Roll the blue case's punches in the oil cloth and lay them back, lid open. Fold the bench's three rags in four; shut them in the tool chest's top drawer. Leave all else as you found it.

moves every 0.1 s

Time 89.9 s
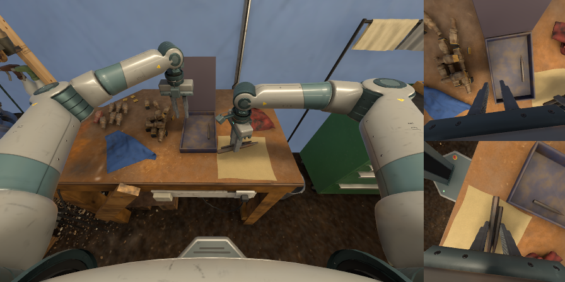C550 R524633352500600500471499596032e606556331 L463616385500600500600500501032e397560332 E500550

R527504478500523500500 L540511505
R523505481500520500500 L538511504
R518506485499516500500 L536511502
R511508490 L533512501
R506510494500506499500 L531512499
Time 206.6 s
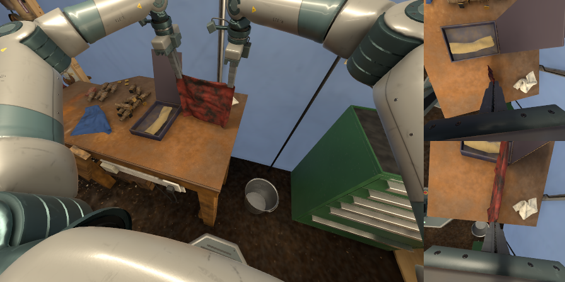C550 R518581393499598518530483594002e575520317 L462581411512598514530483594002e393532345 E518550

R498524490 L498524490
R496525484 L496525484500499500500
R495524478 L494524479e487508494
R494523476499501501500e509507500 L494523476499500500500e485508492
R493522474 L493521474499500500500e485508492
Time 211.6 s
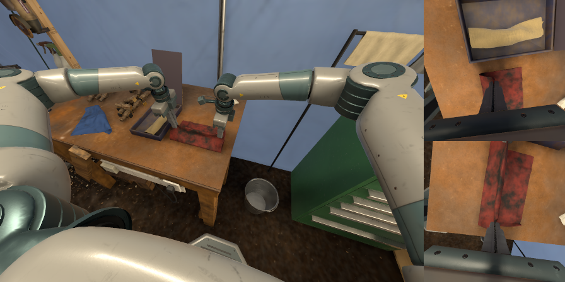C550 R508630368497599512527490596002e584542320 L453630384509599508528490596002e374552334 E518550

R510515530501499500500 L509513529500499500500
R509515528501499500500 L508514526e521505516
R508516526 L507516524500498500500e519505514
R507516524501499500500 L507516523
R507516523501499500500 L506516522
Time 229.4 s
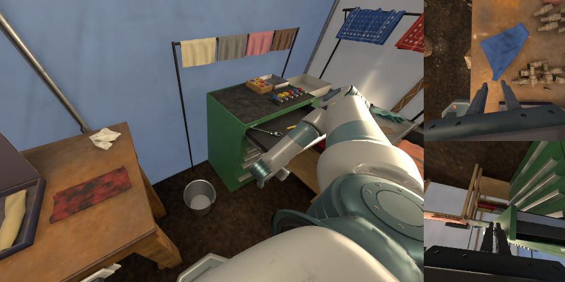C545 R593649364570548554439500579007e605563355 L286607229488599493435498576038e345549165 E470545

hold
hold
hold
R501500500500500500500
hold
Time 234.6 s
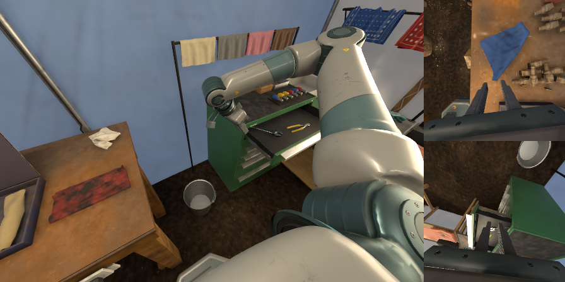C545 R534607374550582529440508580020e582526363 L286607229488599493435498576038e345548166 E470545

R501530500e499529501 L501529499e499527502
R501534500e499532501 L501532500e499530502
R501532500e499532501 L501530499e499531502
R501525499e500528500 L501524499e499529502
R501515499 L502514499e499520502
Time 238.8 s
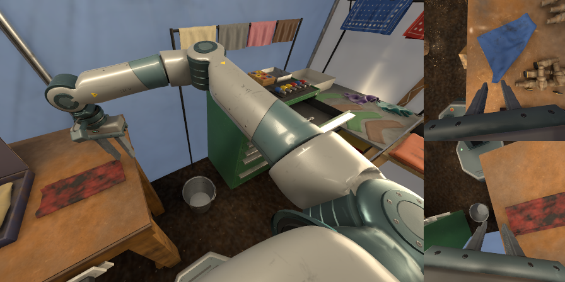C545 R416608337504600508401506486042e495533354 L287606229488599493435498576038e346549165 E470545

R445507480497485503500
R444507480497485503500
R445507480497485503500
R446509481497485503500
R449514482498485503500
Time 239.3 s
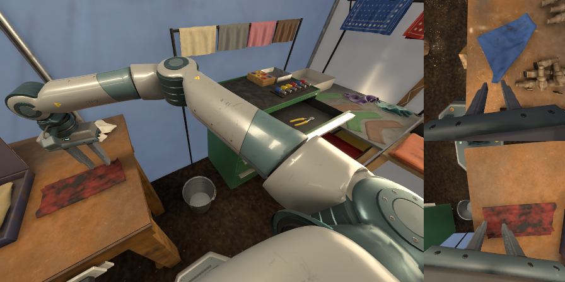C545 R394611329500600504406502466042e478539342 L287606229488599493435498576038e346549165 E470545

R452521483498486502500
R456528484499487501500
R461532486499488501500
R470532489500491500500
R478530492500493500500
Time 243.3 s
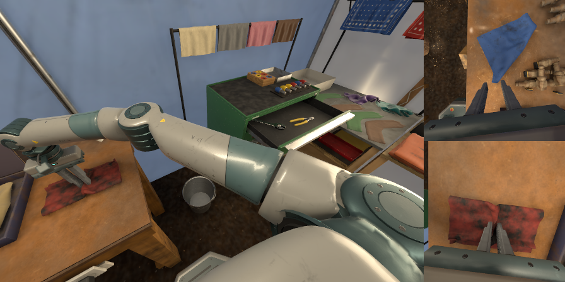C545 R373633323499600501415500447007e459558321 L287606229488599493435498576038e346548166 E470545

R502502500500500500493
hold
R502503499
hold
hold
R502502499
hold
hold
R502503499
hold
hold
R502502499
hold
hold
R502503499
hold
hold
R502502499
hold
R502503499
hold
hold
R502502499
hold
R502503499
hold
hold
R502502499
hold
R502503499
hold
hold
hold
R502502499
hold
R502503499
hold
hold
R502502499
hold
R502503499
hold
hold
R502502499
hold
R502503499
hold
hold
hold
R502502499
hold
R502503499
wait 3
R502500499
hold
hold
R502499499
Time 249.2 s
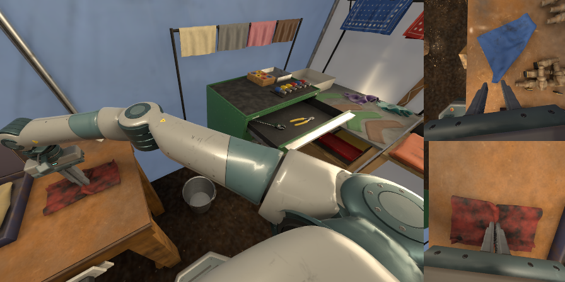C545 R373633323499600501415500447004e459558321 L287606229488599493435498576038e346548166 E470545

hold
hold
R502499499500500501495
hold
hold
hold
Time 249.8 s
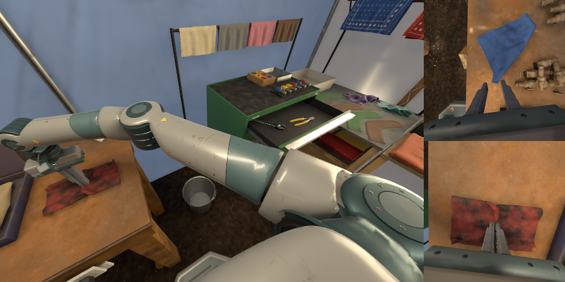C545 R373633322499600501415500447003e460557322 L287606229488599493435498576038e346548166 E470545

hold
R502494500
R502487500
R502478500
R503470499
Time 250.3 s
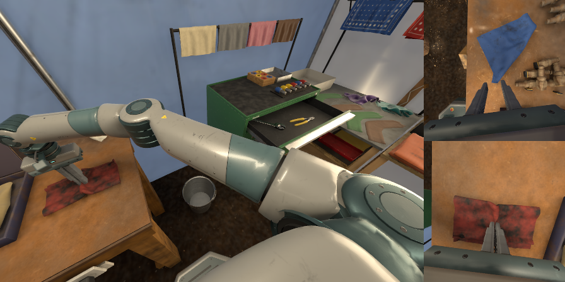C545 R373629323498600501415499447003e460556322 L287606229488599493435498576038e346548165 E470545

R503466499
R503463499500500499500
R502462499
R503462499
R504463499
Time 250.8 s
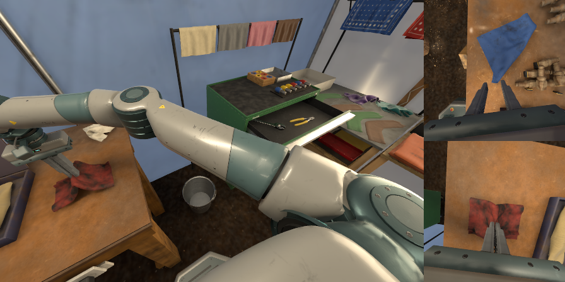C545 R374616323499600501415500447003e460548322 L287606229488599493435498576038e346548166 E470545

R506463499
R509464500
R512464500
R514465500
R515466500
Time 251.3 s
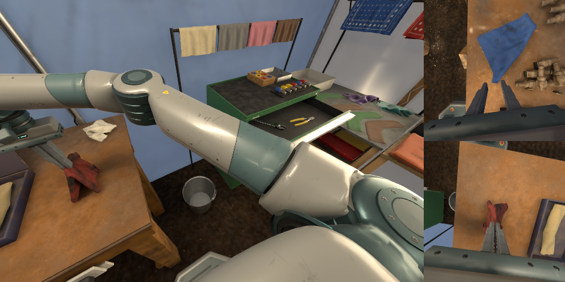C545 R377602323499600502415500447003e462540325 L287606229488599493435498576038e346548166 E470545

R515471500
R512476500
R509484500
hold
hold
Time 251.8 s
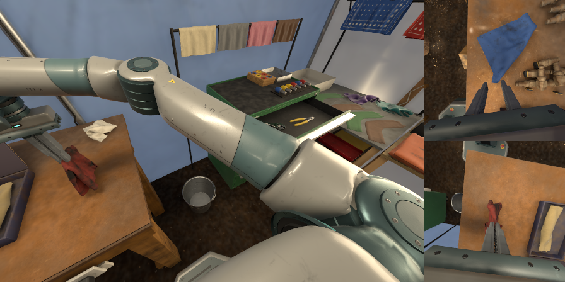C545 R380595323499600501415500447003e465535328 L287606229488599493435498576038e346548165 E470545

hold
hold
hold
R502499499
hold
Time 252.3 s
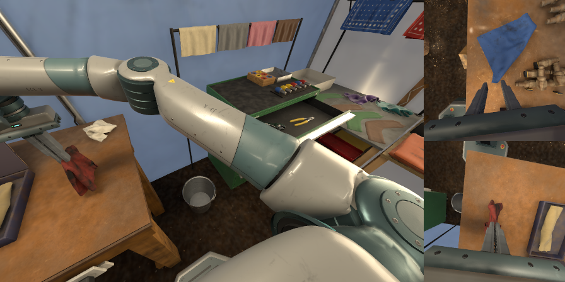C545 R380595323500600501415500447003e465535328 L287606229488599493435498576038e346548165 E470545

hold
hold
hold
hold
hold
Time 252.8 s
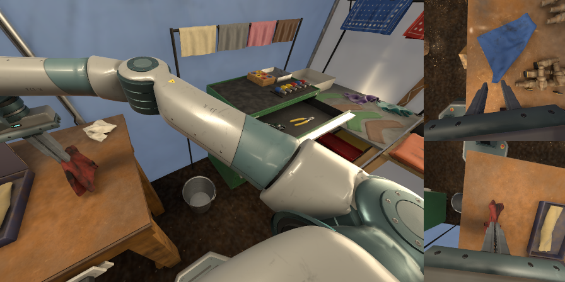C545 R380595323500600501415500447003e465535328 L287606229488599493435498576038e346548165 E470545

hold
hold
hold
hold
hold
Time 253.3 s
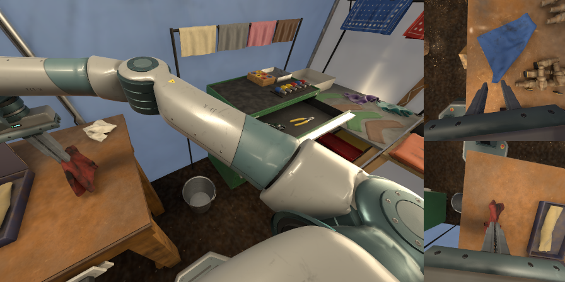C545 R380595323500600501415500447003e465535328 L287606229488599493435498576038e346548165 E470545

hold
hold
hold
hold
hold
hold
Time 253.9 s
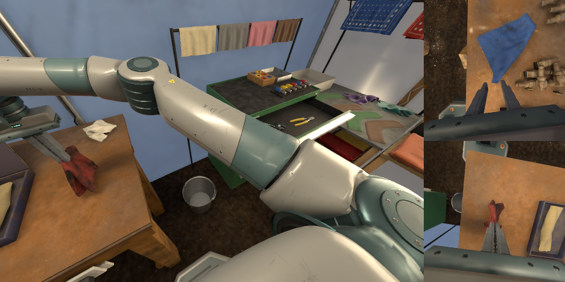C545 R380595323500600501415500447003e465535328 L287606229488599493435498576038e346548165 E470545

hold
hold
R510498502500504500500
R519497505500508500500
R533495509500515501500
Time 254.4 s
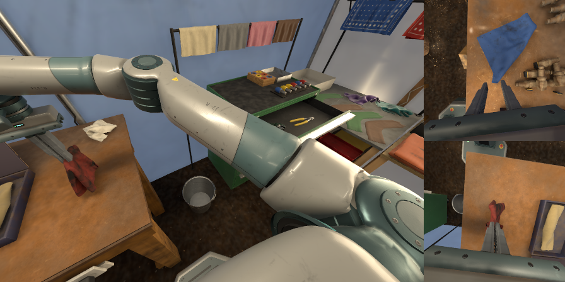C545 R382595324500600502413500451003e467534330 L287606229488599493435498576038e346548166 E470545

R544493513500520501500
R552492515500524501500
R555492515499526500500
R556492515499527500500
R555492515499527500500
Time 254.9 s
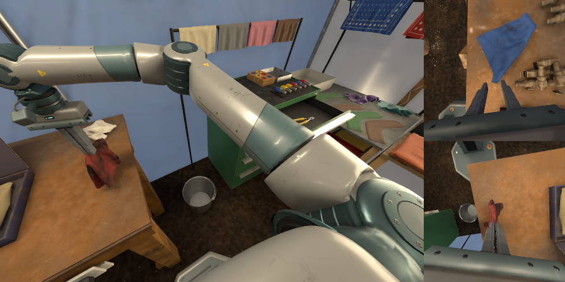C545 R399592329498600502403499478003e483531346 L287606229488599493435498576038e346548165 E470545

R556492515499527500500
R556492515499527500500
R556492515499527500500
R556492516499527500500
R555492516499527500500
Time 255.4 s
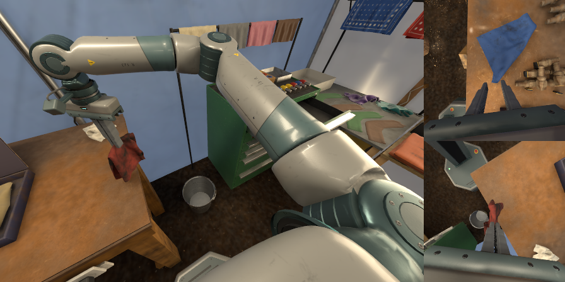C545 R419590335498600502401498513003e503529357 L287606229488599493435498576038e346548165 E470545

R555492515499527500500
R556493515499527500500
R557495516500527500500
R558496517500527500500e553494513
R559498517499526499500e554495511
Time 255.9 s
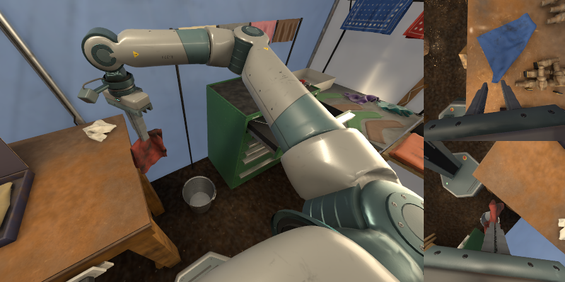C545 R442587342498600502414497551003e523526364 L287606229488599493435498576038e346548165 E470545

R559499517499526500500
R559499517499526500500
R559499518499527500500
R560499518499527500500
R560500518499527500500
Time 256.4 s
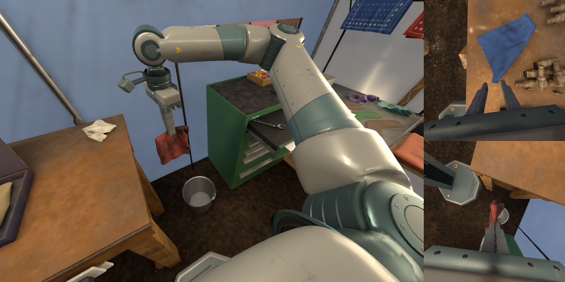C545 R462587348498600502434498575003e546526368 L287606229488599493435498576038e346548165 E470545

R559500517500527500500
R559500517500527500500e558501495
R559499517500527500500
R559499518499527500500
R556499517499525500500
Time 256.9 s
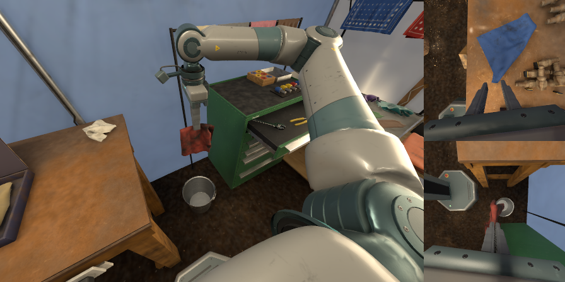C545 R486587356498600502468498595003e569527366 L286606229488599493435498576038e345548165 E470545

R542500512500519500500
R525500507
hold
R504499500500501499500
hold
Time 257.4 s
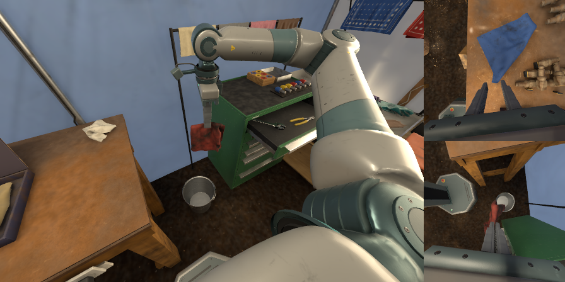C545 R494588359499600502481498598003e580528364 L286606229488599493435498576038e345548165 E470545

hold
hold
R519499505500508501500
R536499511500516501500
R551500516500523501500e548507483
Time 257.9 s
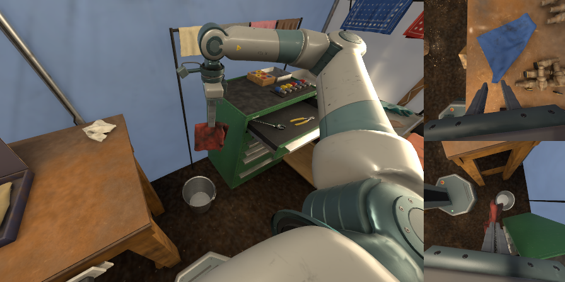C545 R500587361499600502489498599003e584529363 L286606229488599493435498576038e346548165 E470545

R558500519500526501500e552507479
R559501521500526500500
R559502523499526500500
R558503525499526500500
R558503526500526500500
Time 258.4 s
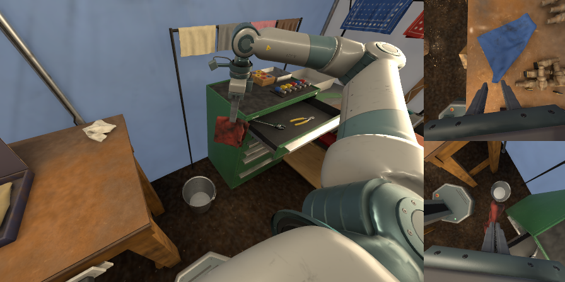C545 R521588369498600501523499597003e604533354 L286606229488599493435498576038e345548166 E470545

R558503527500526500500
R559503527500526500500
R559503527500526500500
R559504527500526500500
R559504527500526499500
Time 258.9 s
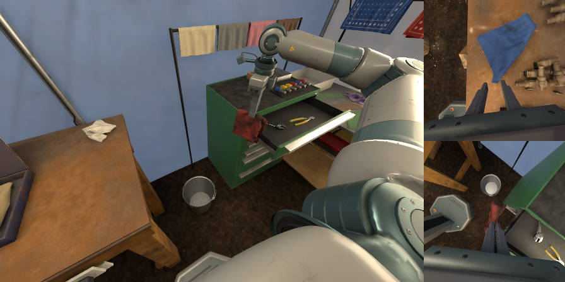C545 R543590380498600501555500583003e618540344 L286606229488599493435498576038e345548166 E470545

R558504526500526500500e524508478
R557504526500526500500
R555505525500525500500
R549509522500521500500
R541514519500517499500
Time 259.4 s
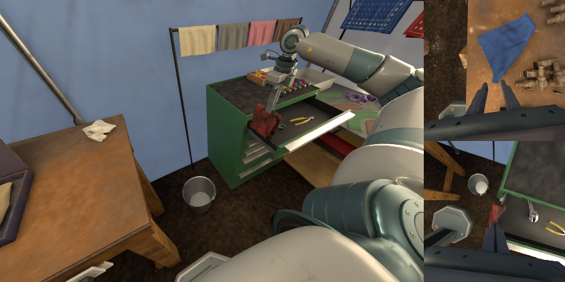C545 R562591389498600501577501563003e627544336 L286606229488599493435498576038e345548166 E470545

R531521514501512499500
R523525511
R518528508501505500500
R516530507
R515530506500504500500
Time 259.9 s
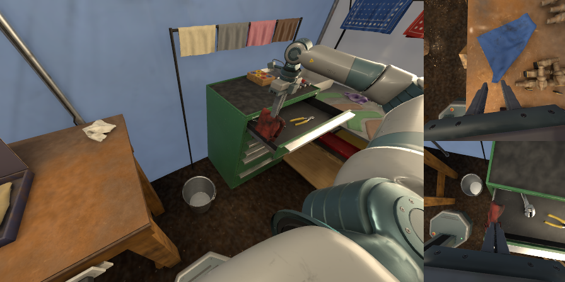C545 R572602395499600502584500554003e631547333 L286606229488599493435498576038e345548166 E470545

R515530506500503500500
R512526505500503500500
R510521504
R507513502
hold
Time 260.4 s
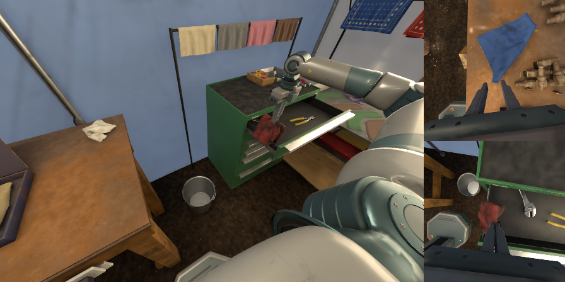C545 R576611396499600501586500551003e632549331 L286606229488599493435498576038e345548166 E470545

hold
hold
hold
hold
hold
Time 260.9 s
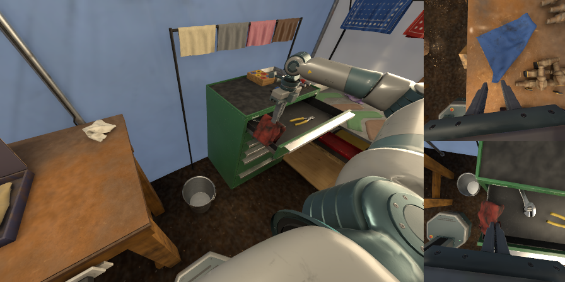C545 R576611397499600501586500551003e632549331 L286606229488599493435498576038e345548166 E470545

R499499499
hold
hold
hold
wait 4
R503503500500501501500
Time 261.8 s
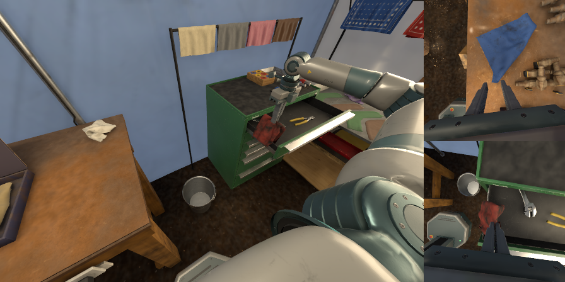C545 R576611397499600501586500551003e632549331 L286606229488599493435498576038e345548166 E470545

R505506501500501503500
R509511502499501505500
R512514503499500506500
R514515504498500507500
R515515506498500508500
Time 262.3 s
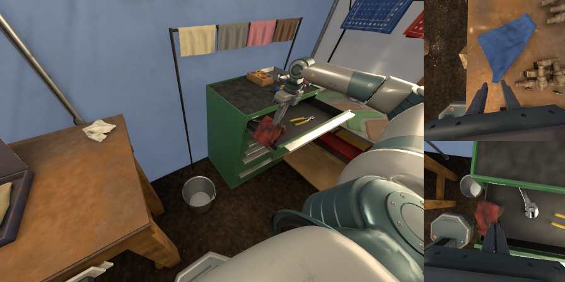C545 R579616398492600500586507551003e634551329 L286606229488599493435498576038e345548166 E470545

R516514507498500508500
R517514508498500508500
R517514509497500508500
R516514509497500508500
R516514509497500508500
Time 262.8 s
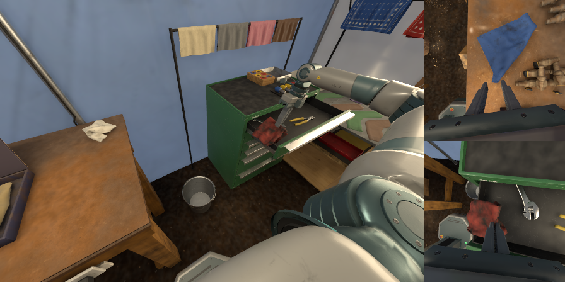C545 R585622401482598496585518550003e635552328 L286606229488599493435498576038e345548166 E470545

R516514508497500508500
R516514508497500508500
R516514508497499508500
R515514508497499508500
R515514508497499509500
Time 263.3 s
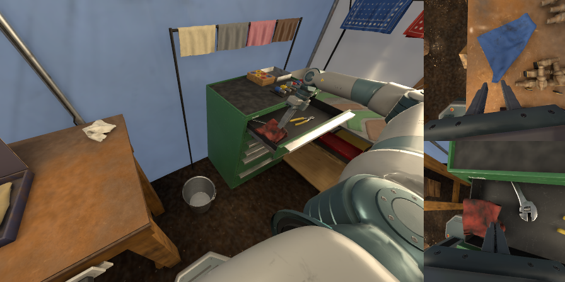C545 R591627405471595491581530550003e634552329 L286606229488599493435498576038e345548166 E470545

R514515507496500509500
R514516507496500509500
R513517507496499509500
R513517507496499509500
R512517506496499510500e481504523
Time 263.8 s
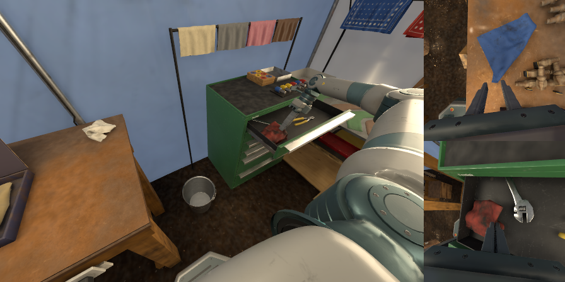C545 R596634408460590485576542549003e629554334 L286605229488599493435498576038e345548166 E470545

R512517506496499510500
R512517506496499510500
R512517506496499510500
R510515504497499509500
R507512503498499507500
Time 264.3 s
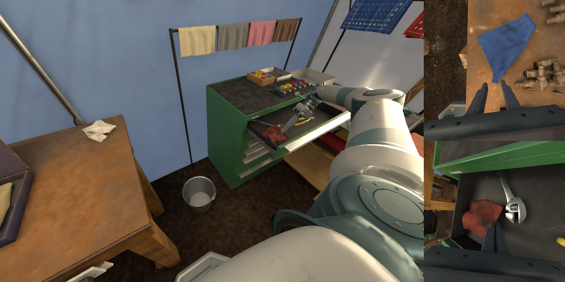C545 R600641410448583479569555547003e620559344 L286606229488599493435498576038e345548165 E470545

R504507502
R502503501500500502500
hold
R501500499
hold
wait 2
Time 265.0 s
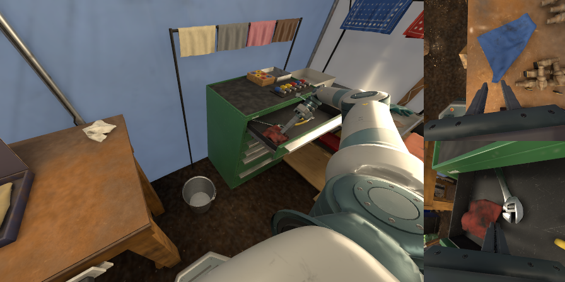C545 R601643411446581479568557547003e616562347 L286606229488599493435498576038e345548165 E470545

R503498500500500499500
R506497501501500497500
R511495504503501495500
R515494505504501494500
R518493507505501493500
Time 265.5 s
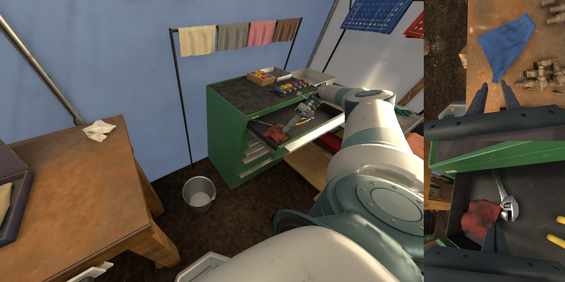C545 R604642412450585481571552548003e617561346 L286606229488599493435498576038e345548165 E470545

R519495507505501493500
R519497509505501493500
R519499508505501493500
R517500507504501494500
R514500506504500495500
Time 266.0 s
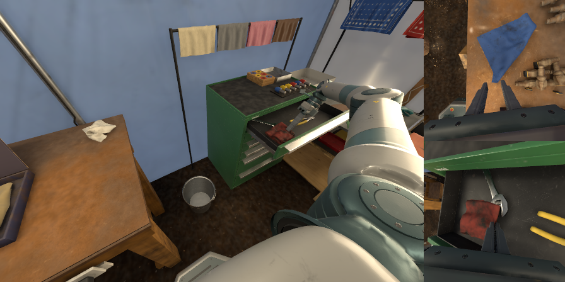C545 R611641415457590487576543550003e619558344 L286606229488599493435498576038e345548165 E470545

hold
hold
hold
hold
R500503499
R500506499500501500500
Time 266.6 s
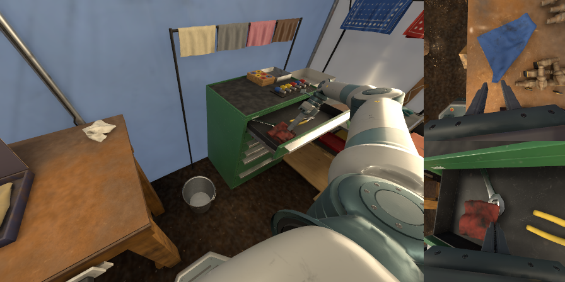C545 R613641416459591489576540551003e619558344 L286606229488599493435498576038e345548165 E470545

R500506499
hold
hold
hold
R501500499500500500523
hold
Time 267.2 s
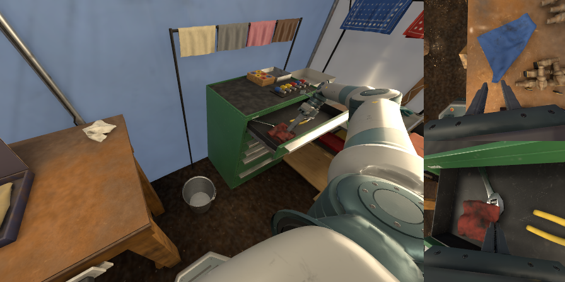C545 R613643416459591489577541550011e619559345 L286606229488599493435498576038e345548166 E470545

hold
hold
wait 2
R502495500501500499500
R504490500501500498500
R504482500502500496500
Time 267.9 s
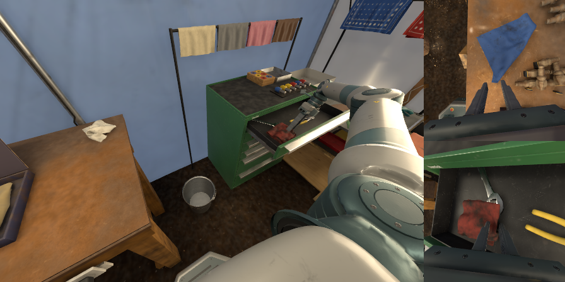C545 R613642416460591489577540550026e619559344 L286606229488599493435498576038e345548165 E470545

R503476499502500494500
R499473496502500491500
R495473493503501489500
R493476493503501489500
R493481493503501491500
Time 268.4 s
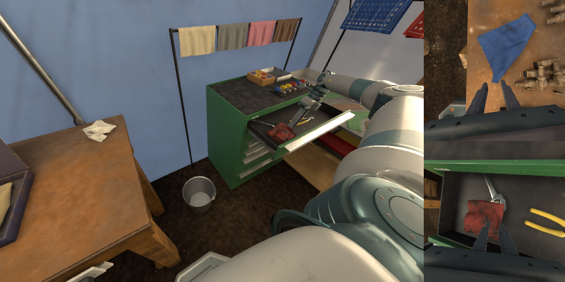C545 R613633415471595492581529551026e627553337 L286606229488599493435498576038e345548165 E470545

R495487495502500494500
hold
hold
R500498499
hold
hold
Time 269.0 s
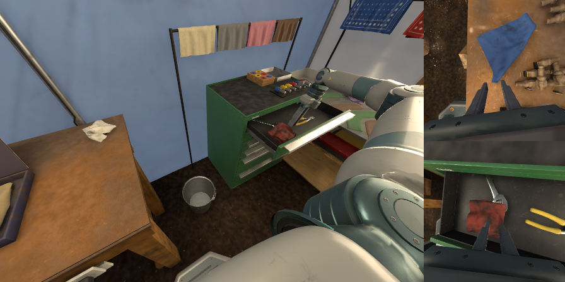C545 R612630414476597494583524551026e629552334 L286606229488599493435498576038e345548166 E470545

R496499496501501498534
R490500492502501495500
R483500486503501491500
R477500481503501488500
R474501479504501487500
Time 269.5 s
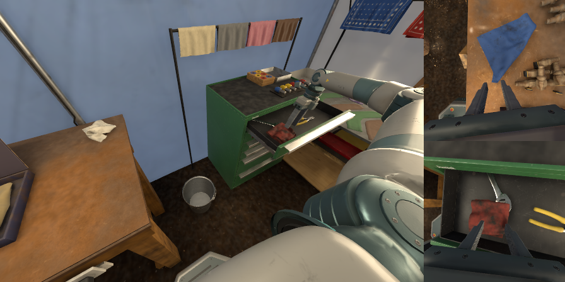C545 R608631412481598496584518551060e632552330 L286606229488599493435498576038e345548165 E470545

R475503480504501487500
R480509484503500489500
R487514488502500492500
R492520493500500495500
R496522496500500496500
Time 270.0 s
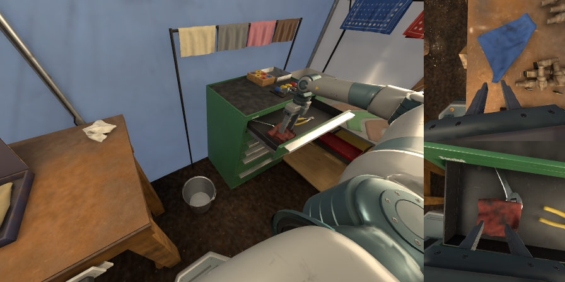C545 R600634406497600500586502550060e635553328 L286606229488599493435498576038e345548166 E470545

R498520498
R500516498
R500510498
hold
hold
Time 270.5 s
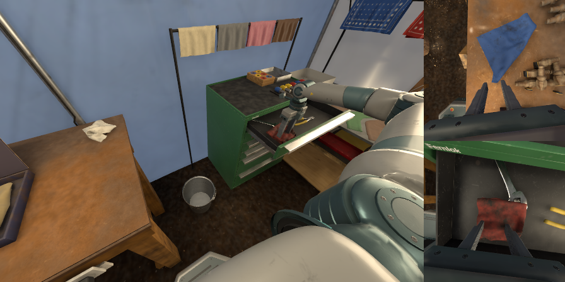C545 R600640405500600500586500550060e634553329 L286606229488599493435498576038e345548166 E470545

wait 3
R500500499
R500501499
R500503499
R500505500
R501506500
